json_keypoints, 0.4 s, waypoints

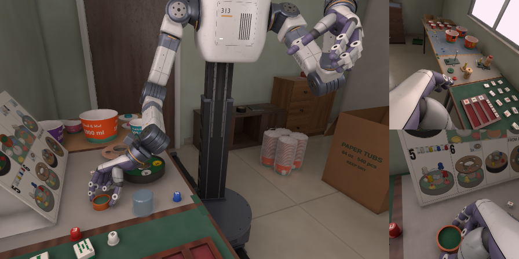R 529 -466 777, 53 -24 -81, -42 -91 0, 32, tips 15 14 124, 15 77 125, 6 44 74, -10 40 66, -21 39 59. L 625 17 1184, 11 -73 -67, -98 -19 5, 96, tips 15 12 123, 21 -106 124, 4 -106 125, -13 -107 122, -28 -104 102. Base. Camera 1078 -285 1200, -92 13 -36, 13 99 3
{"right": {"points": [465.4, -436.4, 874.6, 539.8, -442.1, 777.1, 518.2, -489.2, 777.2], "thumb": [15.2, 13.8, 124.3], "index": [15.2, 77.5, 125.3], "middle": [6.3, 43.6, 74.5], "ring": [-10.0, 40.0, 66.5], "little": [-20.8, 39.0, 59.2]}, "left": {"points": [611.9, 105.1, 1264.8, 567.9, 6.1, 1187.0, 681.5, 28.6, 1180.7], "thumb": [15.0, 12.0, 123.1], "index": [21.1, -105.6, 124.2], "middle": [4.0, -106.2, 125.3], "ring": [-12.6, -106.9, 121.5], "little": [-28.2, -104.4, 102.2]}, "base": [0.0, 0.0, 0.000]}

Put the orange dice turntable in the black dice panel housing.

{"right": {"points": [466.2, -436.8, 875.5, 536.1, -450.1, 777.3, 521.7, -481.3, 777.4], "thumb": [15.2, 17.8, 124.3], "index": [15.2, 72.3, 125.3], "middle": [6.7, 43.6, 74.2], "ring": [-9.8, 40.6, 66.2], "little": [-21.0, 39.0, 59.1]}, "left": {"points": [611.8, 105.1, 1264.7, 567.8, 6.2, 1187.0, 681.5, 28.6, 1180.7]}, "base": [0.2, 0.0, 0.000]}
